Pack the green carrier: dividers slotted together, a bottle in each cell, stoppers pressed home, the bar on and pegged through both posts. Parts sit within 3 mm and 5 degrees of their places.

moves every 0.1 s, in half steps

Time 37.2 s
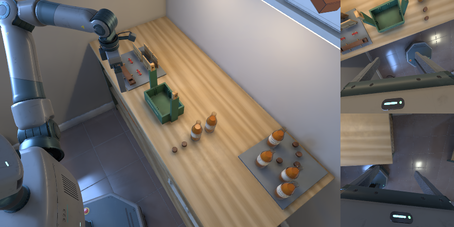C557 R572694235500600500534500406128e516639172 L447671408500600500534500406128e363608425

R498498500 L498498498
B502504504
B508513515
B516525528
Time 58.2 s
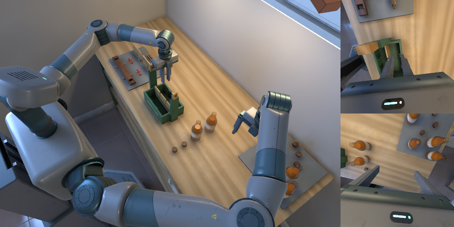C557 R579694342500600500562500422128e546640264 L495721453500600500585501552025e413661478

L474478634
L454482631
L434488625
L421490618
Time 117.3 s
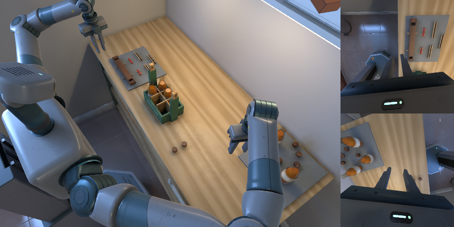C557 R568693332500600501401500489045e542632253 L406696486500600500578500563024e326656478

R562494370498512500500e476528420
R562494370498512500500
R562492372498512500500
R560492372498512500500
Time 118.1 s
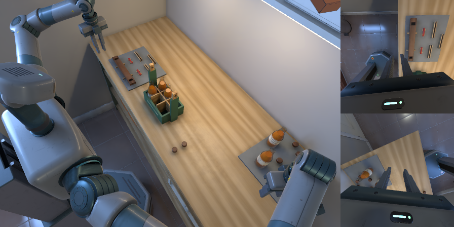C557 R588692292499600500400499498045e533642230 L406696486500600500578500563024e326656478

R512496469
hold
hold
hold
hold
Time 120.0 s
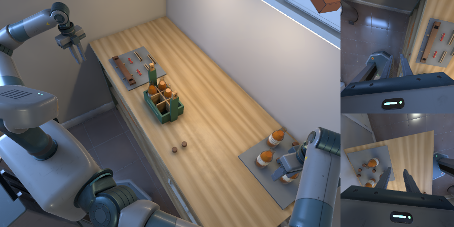C557 R601691308500600500402500479045e558642237 L384696465500600500564500577024e307656441

B486443572
B486445571
B486448567
B488454560
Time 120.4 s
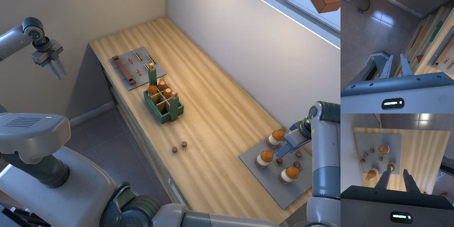C557 R612691333500600500410500456045e584642252 L364696434500600500544500590024e295656397

B490462550
B492471537
B494481524
hold
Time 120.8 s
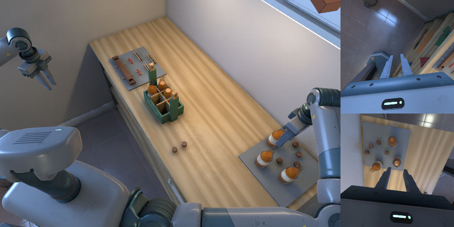C557 R615692344500600499415499447045e597642263 L358696420500600500535500594024e292656372

hold
hold
hold
hold
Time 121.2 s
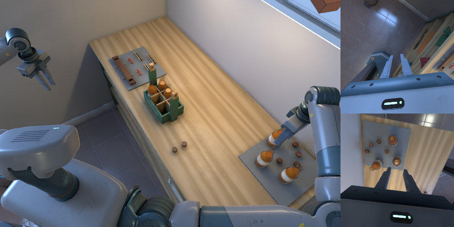C557 R614691345500600499415500447045e597642263 L356697420500600500535500594024e292656372

hold
R500522498 L501496492
R498546500 L499496488
R498574500
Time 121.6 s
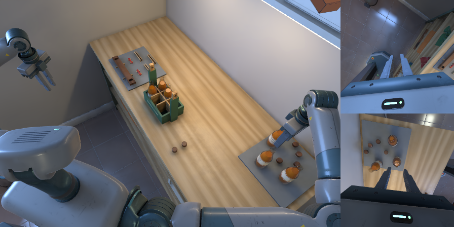C557 R614696344500600499415500447045e597643262 L357696419500600500535500594024e292656372

R498588500
R500582500502502500500
R498566498
R498540498
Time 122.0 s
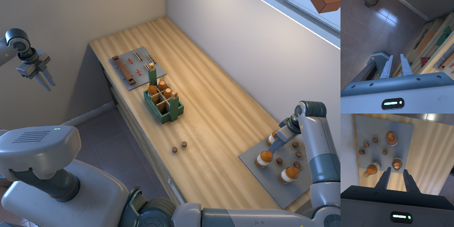C557 R614708345500600500415500448045e598648261 L357696419500600500535500594024e292656371

R498518498
hold
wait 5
R498498500
hold
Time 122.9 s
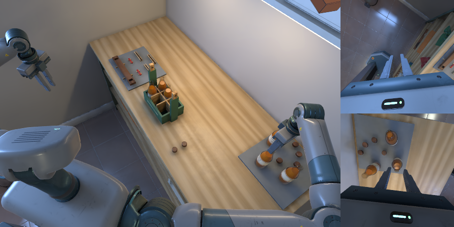C557 R614711345500600500414500448045e598649261 L357696419500600500535500594024e292656371

hold
hold
R500516498
R500534498
R500546498
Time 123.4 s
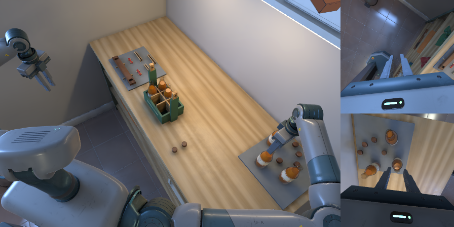C557 R614712345500600500414500448045e598649261 L357696419500600500535500594024e292656371

R500546498e502506506
R498530498
R498514498
hold
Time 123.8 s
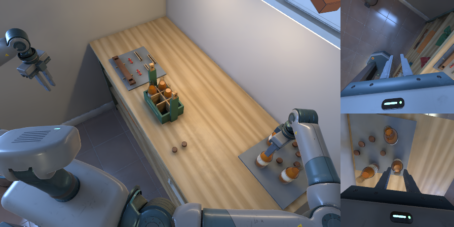C557 R614720345500600500414500448045e598650261 L357696419500600500535500594024e292656371

hold
R500498498500500500460
R500498498500500500460
R498498498500500500460
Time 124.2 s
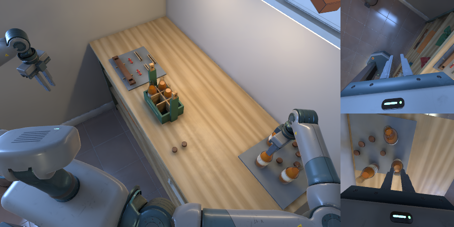C557 R614720345500600500414500448024e598650261 L357696419500600500535500594024e292656371

R498498498
hold
hold
R498476500
R496452502
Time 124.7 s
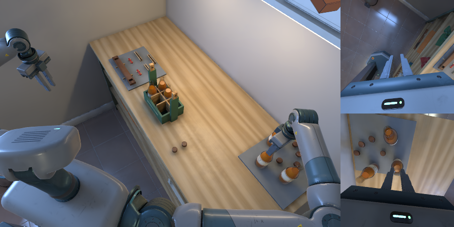C557 R614718345500600500414500448024e598650261 L357696419500600500535500594024e292656371

R481432517
R464426531
R438432555
R420442572e493454570
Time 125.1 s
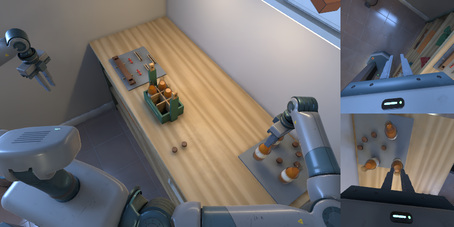C557 R607707351500600500414500448024e598646265 L357696419500600500535500594024e292656371

R409452585e488448581
R405458589
R401464589
R401468589
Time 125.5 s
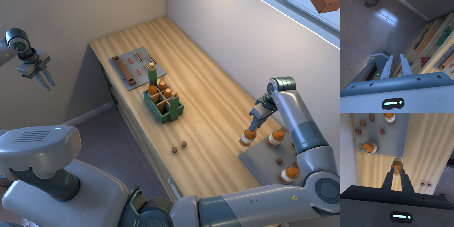C557 R591701367500600500414500448024e595638279 L357696419500600500535500594024e292656371

R401472589
R401474591e466460606
R401474591
R401474591
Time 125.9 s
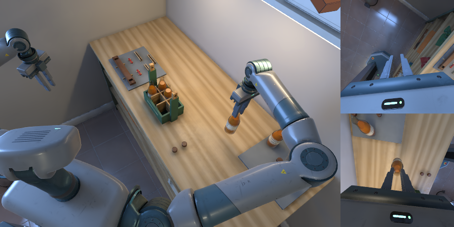C557 R574697383500600500414500448024e590632296 L357696419500600500535500594024e292656371

R401474591
R399474591
R399474591e440476606
R401474589e432472603
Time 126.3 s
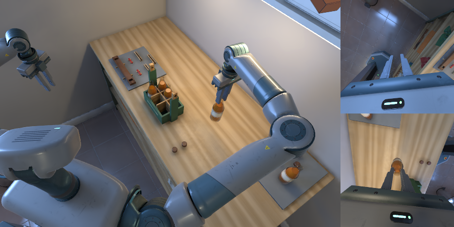C557 R557693399500600499414500448024e581627314 L357696419500600500535500594024e292656371

R399474587
R399474587
R397474585
R397476585
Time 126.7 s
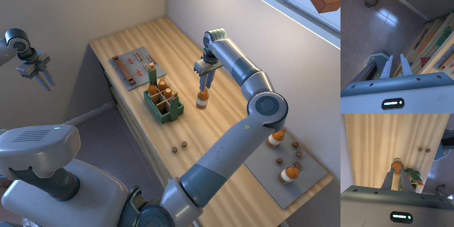C557 R540689414500600499414499448024e569623331 L357696419500600500535500594024e291656371

R394474580
R390474574
R385476562e402490577
R382476549e405488567
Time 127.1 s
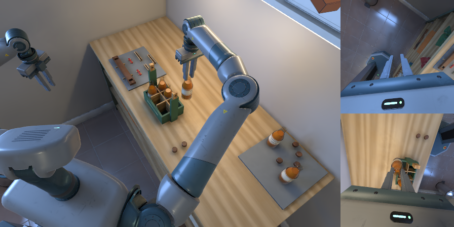C557 R521686427500600499414500448024e553622345 L357696419500600500535500594024e291656371

R380478523e420484548
R382482499e435482535
R385488487
R388496490
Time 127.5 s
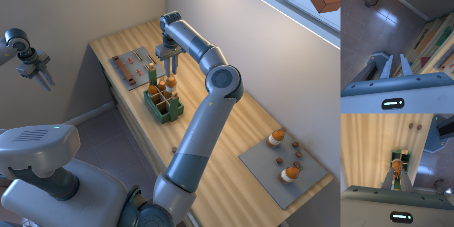C557 R500684428500600500414500448024e541618352 L357696419500600500535500594024e292656371

R397508506
R408520523
R435536531
R462548527
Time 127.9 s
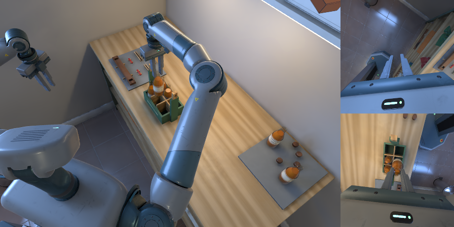C557 R485688432500600500414500448024e531620358 L357696419500600500535500594024e292656371

R485548515
R498542502
R500526496
hold
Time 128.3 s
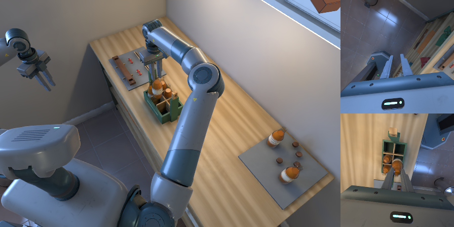C557 R484695433500600500414500448024e529624360 L357696419500600500535500594024e292656371

hold
hold
hold
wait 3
R502494494
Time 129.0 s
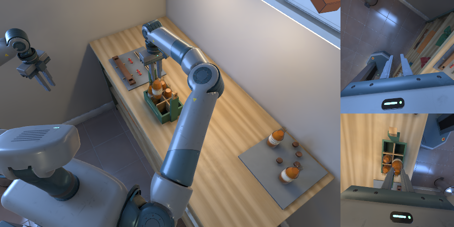C557 R484696434500600500414500448024e529625361 L357696419500600500535500594024e292656371

R505494492
hold
hold
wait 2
R496504498
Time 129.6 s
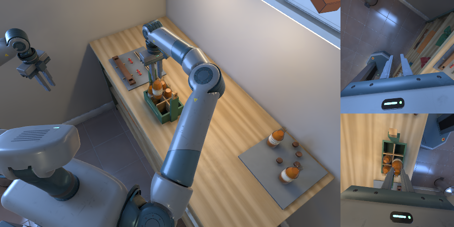C557 R485696433500600500414500448024e530625360 L357696419500600500535500594024e292656371

R492512497
R494528498
R496542496
R500560496
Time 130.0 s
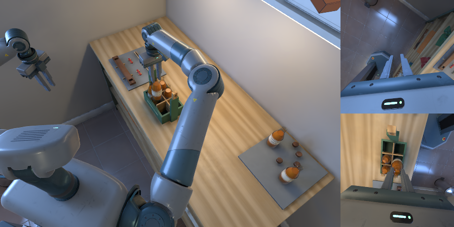C557 R484699433500600500414500448024e530626361 L357696419500600500535500594024e292656371

R500584496e501544516
R500610500e501556518
R502634502e498566524
R503506512498500500500
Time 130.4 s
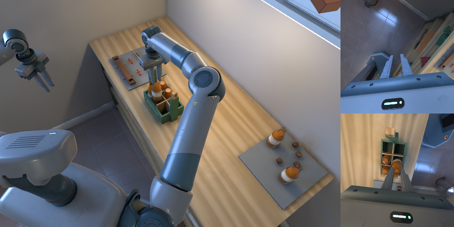C557 R484700432500600503414501449024e531627361 L357695417500600501536499593024e292656372

hold
hold
hold
hold
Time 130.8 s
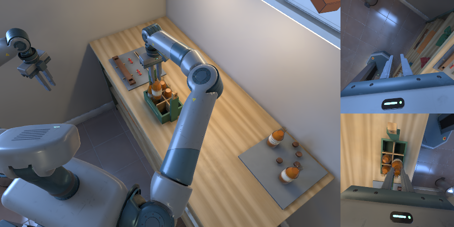C557 R484701434500600500414500449024e530627361 L357696419500600500535500594024e292656372

R502488494
R502480496
R500478496498498500500
R501482492496498498500
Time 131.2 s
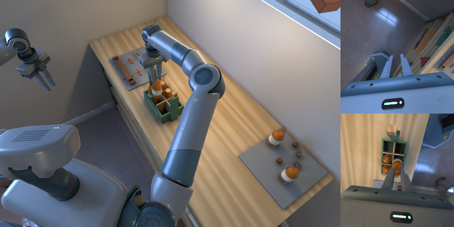C557 R484699434500600502414501449024e530626361 L357696419500600500535500594024e292656371

R501486490494498496500
R503486488494498496500
hold
hold
